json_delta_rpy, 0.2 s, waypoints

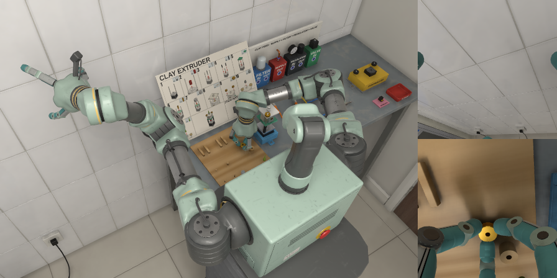R 454 -219 26, 0 0 -100, -66 -75 0, 17, tips 0 -15 147, 14 8 147, -15 9 146. L 572 355 542, 91 24 -35, 25 -97 -2, 142, tips 0 82 147, 71 -41 147, -71 -41 147. Base. Camera -254 419 1236, 52 -35 -78, -54 -84 1

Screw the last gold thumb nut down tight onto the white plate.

{"right": {"position": {"x": -0.6, "y": 0.2, "z": 0.5}, "rotation": {"roll": 0.0, "pitch": 0.0, "yaw": -0.1}, "grip": 0.02, "thumb": {"thumb_x": 0.0, "thumb_y": 6.8, "thumb_z": -2.7}, "index": {"index_x": -8.0, "index_y": -4.8, "index_z": -4.0}, "middle": {"middle_x": 8.3, "middle_y": -5.4, "middle_z": -3.9}}, "left": {"position": {"x": 0.1, "y": 0.0, "z": 0.0}}, "base": {"forward": 0.0, "left": 0.2, "turn_left": 0.0}}
